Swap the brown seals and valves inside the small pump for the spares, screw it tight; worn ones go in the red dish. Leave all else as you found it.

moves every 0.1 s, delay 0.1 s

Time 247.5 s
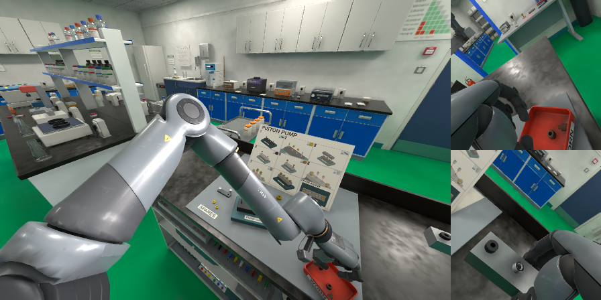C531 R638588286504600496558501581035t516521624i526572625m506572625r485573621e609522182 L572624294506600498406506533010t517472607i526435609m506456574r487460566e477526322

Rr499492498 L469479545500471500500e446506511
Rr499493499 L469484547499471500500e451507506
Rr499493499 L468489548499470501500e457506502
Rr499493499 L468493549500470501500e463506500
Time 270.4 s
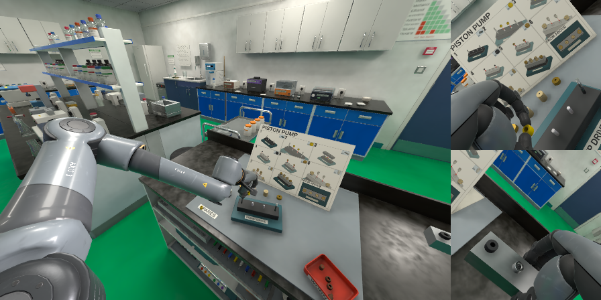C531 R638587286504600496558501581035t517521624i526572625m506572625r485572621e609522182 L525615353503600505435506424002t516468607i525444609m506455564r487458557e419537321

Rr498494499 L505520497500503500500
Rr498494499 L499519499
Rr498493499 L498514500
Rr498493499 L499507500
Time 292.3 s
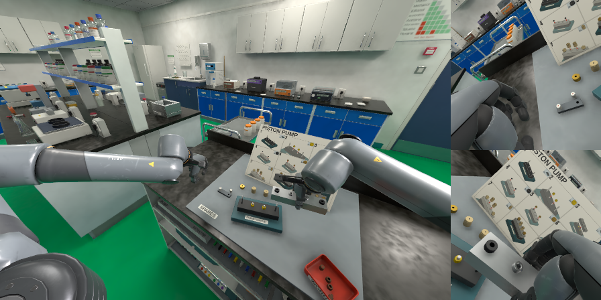C531 R559599337505600497538501593035t517521624i526572625m506572625r485572621e614560253 L476601364501600500469500405010t517472608i526435609m506456575r487460567e392532291

R461508523501497500500r498494499
R462509522501497501500r498493499e472508527
R468509519500497501500r498493499
R475509515500496500500r498493499
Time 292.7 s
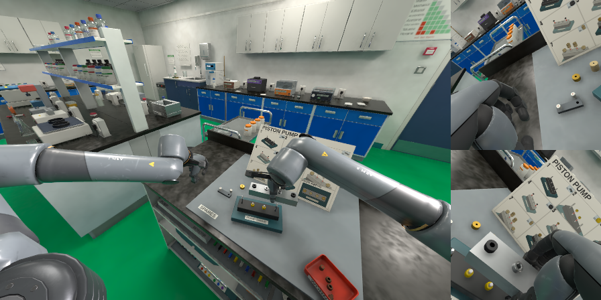C531 R542604348505600497533501594035t517521624i526572625m506572625r485572621e602563267 L476601364501600500469500405010t517472608i526435609m506456575r487460567e392532291

R482509511501497500500r498493499
R488509507501498501500r498493499
R494507503r498493499
R498506500r498493498
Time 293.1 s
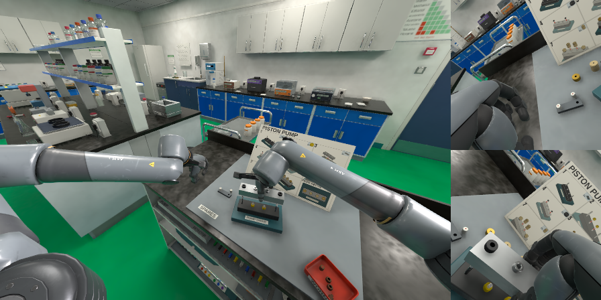C531 R535610353505600497530501595035t517521624i526572625m506573625r485572621e595565273 L476602364501600500469500405010t517472608i526435609m506456575r487460567e392532291

R500502499r498493498
Rr498493499
R500497499r498494499
Rr498494499
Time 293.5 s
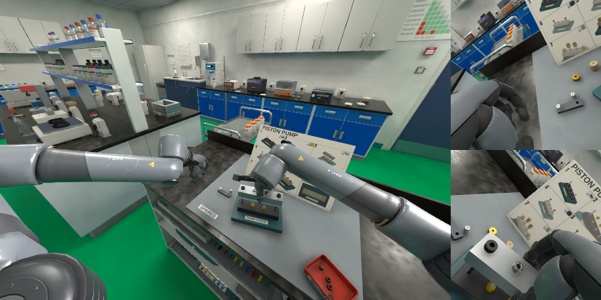C531 R535611353505600497530501595035t517521624i526572625m506572625r485573621e594566273 L476602364501600500469500405010t517472608i526435609m506456575r487460567e392532291

Rr498493499
Rr498493499
R501497499r498493499
R501497498r498493499
Rr498493499
Rr498493498
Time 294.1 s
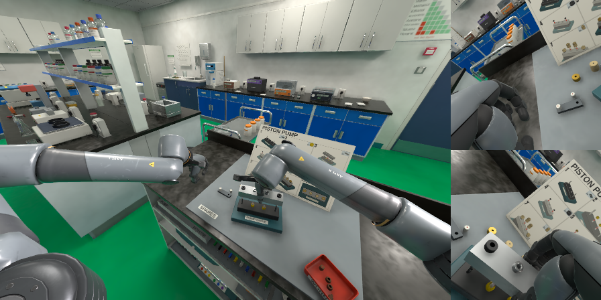C531 R535611353505600498530501595035t517521624i526572625m506572625r485572621e595566272 L476602364501600500469500405010t517472608i526435609m506456575r487460567e392532291

Rr498493498
Rr498493499
Rr498494499 Lt500501501i500499502m500500501
Rr498494499 Lt499506507i501492509m500499510
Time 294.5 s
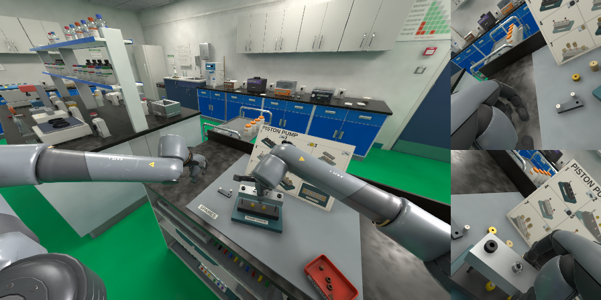C531 R535611352505600497530501595035t517521624i526572625m506572625r485572621e595566272 L476602364501600500469500405010t517472608i526435609m506456575r487460567e392532291

Rr498493499 Lt499520514i502477515m500492529
Rr498493499 Lt500531514i503469513m500465545
Rr498493499 Lt501532506i502473504m500445536
Rr498493499 Li502483498m500452518
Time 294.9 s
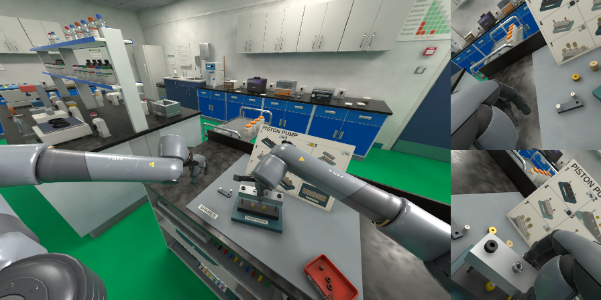C531 R535611352505600497530501595035t517521624i526572625m506572625r485572621e595566272 L476602364501600500469500405046t516491622i527411625m506446607r487460567e392532291

Rr498493499 Lt500510498m500470503
Rr498493499 Lm500486500
Rr498493498
Rr498493498
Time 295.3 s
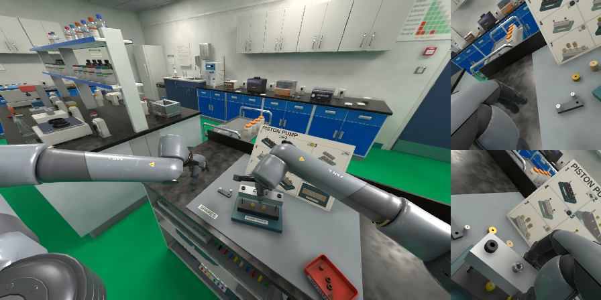C531 R535611352505600497530501595035t517521624i526572625m506572625r485572621e595566272 L476602364501600500469500405096t517512622i529394623m506397625r487460567e392532291

R500499498501498500500r498493499
R499501496501496500500r498494499
R499501496r498494499
R499499498r498493499
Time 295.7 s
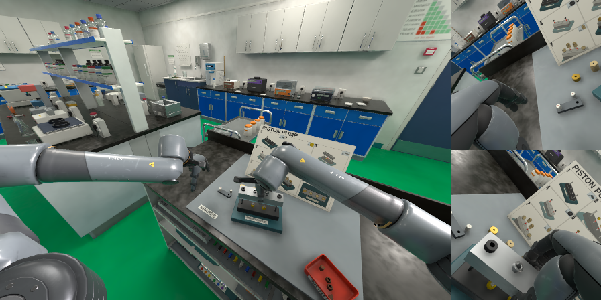C531 R535612352505600498527500596035t517521624i526572625m506572625r485573621e596567272 L476602364501600500469500405096t517513622i529394623m506393625r487460567e392532291

R500498500r498493499
R500498500r498493499
Rr498493499
Rr498493499
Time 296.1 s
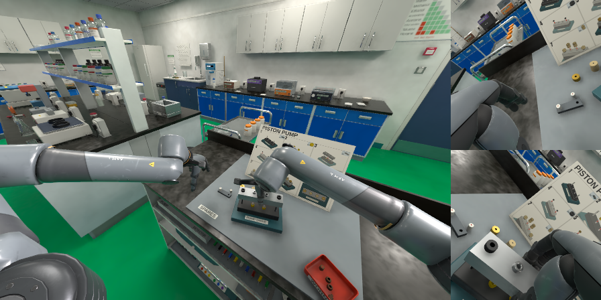C531 R535613352505600498526500596035t517521624i526572625m506572625r485572621e596567271 L476602364501600500469500405096t517513622i529394623m506393625r487460567e392532291

Rr498493498
R499498499501500501500r498493498
R499500499r498493499
R500501498500500501500r498494499
R500501499r498494499
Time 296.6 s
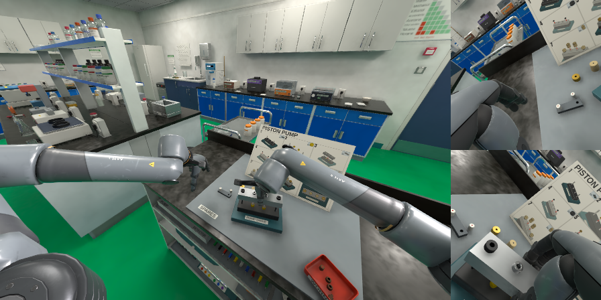C531 R535614352504600499526500596035t517521624i526572625m506572625r485573621e596567271 L476602364501600500469500405096t517513622i529394623m506393625r487460567e392532291

R500500499r498493499
R499500499r498493499
R499501499r498493499
R500502499r498493499
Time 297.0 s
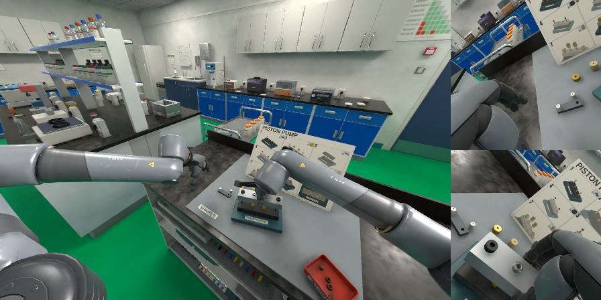C531 R534615351503600499526500596035t517521624i526572625m506572625r485572621e596568271 L476602364501600500469500405096t517513622i529394623m506393625r487460567e392532291

Rr498493499
Rr498493498
Rr498493498
Rr498493499
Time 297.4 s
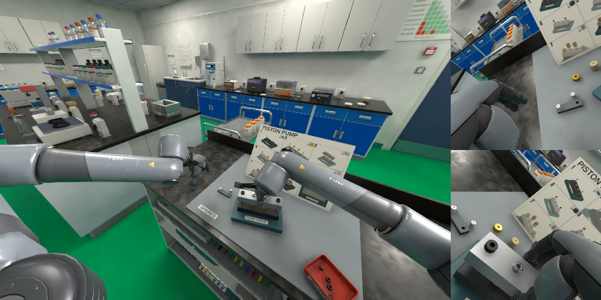C531 R535616351503600499526500596035t517521624i526572625m506572625r485572621e596569271 L476602364501600500469500405096t517513622i529394623m506393625r487460567e392532291

Rr498494499
R500499500r498494499
R500501500r498493499
R499504499r498493499
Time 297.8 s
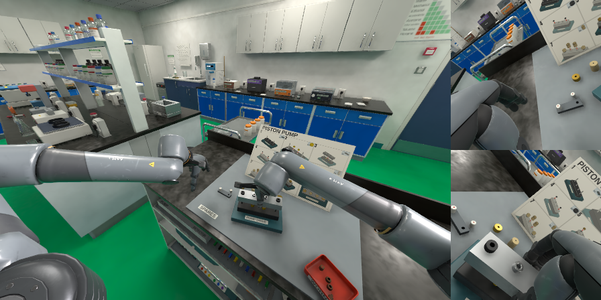C531 R535617352503600499526500596035t517521624i526572625m506573625r485573621e596569271 L476602364501600500469500405096t517513622i529394623m506393625r487460567e392532291

R499505499r498493499
R500504499r498493499
R500503500r498493499e499507499
R500502500r498493498e499507499
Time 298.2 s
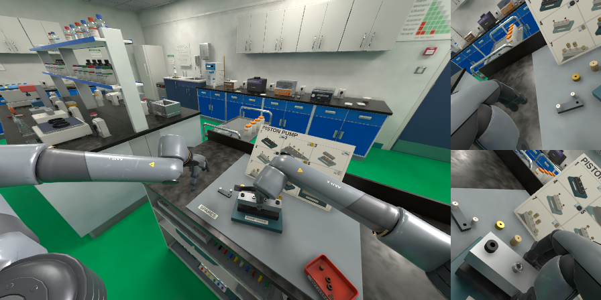C531 R535620351504600499526500596035t517521624i526572625m506572625r485572621e596570271 L476602364501600500469500405096t517513622i529394623m506393625r487460567e392532291

R499501499r498493498e501501499
R499500499r498493499
R500500499r498494499
R500501499r498494499
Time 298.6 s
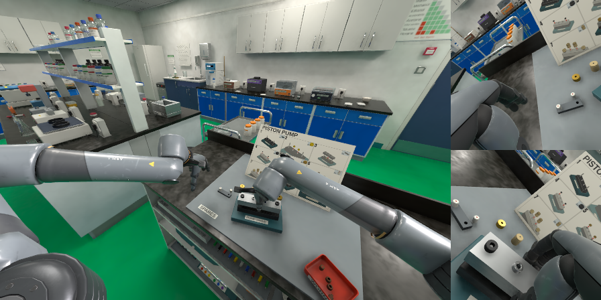C531 R535622352504600499526500596035t517521624i526572625m506572625r485573621e596571270 L476601364501600500469500405096t517513622i529394623m506393625r487460567e392532291

R500502499r498493499
R499503499r498493499
R500504499r498493499
R500505499r498493499
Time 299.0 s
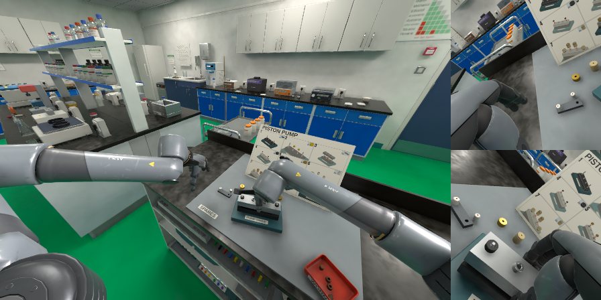C531 R535623352503600499526500596035t517521624i526572625m506572625r485573621e595572270 L476601364501600500469500405096t517513622i529394623m506393625r487460567e392532291

R500506499r498493499
R500507499r498493499
R500507499r498493498
R500507499500500500500r498493498
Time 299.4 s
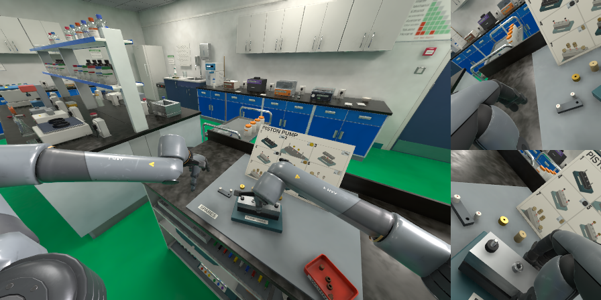C531 R535625352503600499526500596035t517521624i526572625m506572624r485572621e595573271 L476601364501600500469500405096t517513622i529394623m506393625r487460567e392532292

R500508499r498493499
Rr498494499
Rr498494499
Rr498493499
Rr498493499
R500510499t506546480i498473490m500484494r498494499 Lt500499501i500501501m500502500
R500508499t502521495i500488498m500493498r499498500 Lt500494502i499507502m500507500
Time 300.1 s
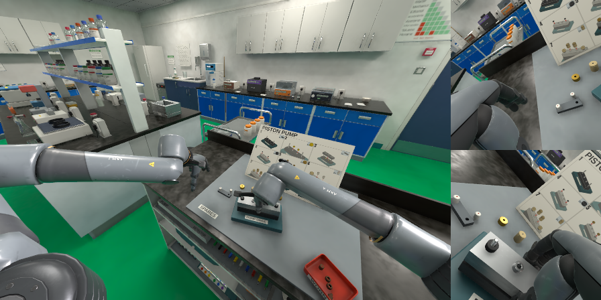C531 R535625352504600500526499596035t517521624i526572625m506572624r485572621e595573271 L476601364501600500469500405096t517513622i529394623m506393625r487460567e392532292

R500505499t500499500i500501500m500500501r500501500 Lt500488501i499512501m500512499
R500503499i500501500m500501500r500501500 Lt500488501i499510500m500511500
R500501499t500499500i500502500m500502500r500502500 Lt500488500i499507499m500512500
R500499499t500499500i500502500m500502500r500502500 Lt500489500i499508499m500512500
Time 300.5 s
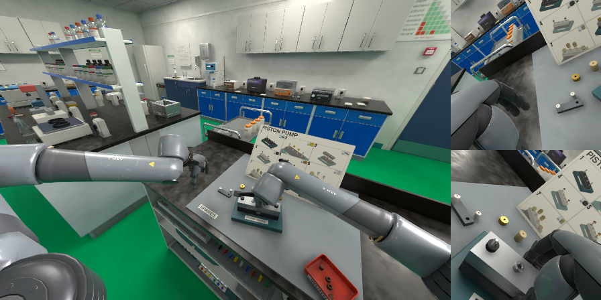C531 R535625352504600500526500596040t516518624i526574625m506574624r485574621e595573270 L476601364501600500469500405077t517500624i528407625m506405625r487460567e392532292

Rt500497499i500504500m500504500r500504500 Lt500488500i499511500m500512500
Rt501491499i501509499m500510500r499509500 Lt500489500i499511500m500512500
Ri501509500m500510500r499510500 Lt500490500i499512500m500512500
Rt500495500i500504500m500506500r500505500 Lt500491500i499511500m500510500
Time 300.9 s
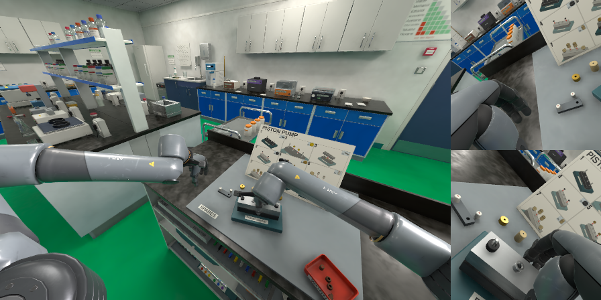C531 R535625352503600499526500596053t517512623i527581625m506582624r484581621e595573270 L476601364501600500469500405050t517486624i527420625m506421625r487460567e392532292

Rm500501500 Lt500492500i499505500m500505500
Rt500501501i500498500m500498500r500499500 Lt500498500i500504500m500503500
R500501500 Lm500501500
L501500500t500496499i500504499m500504499r500500499
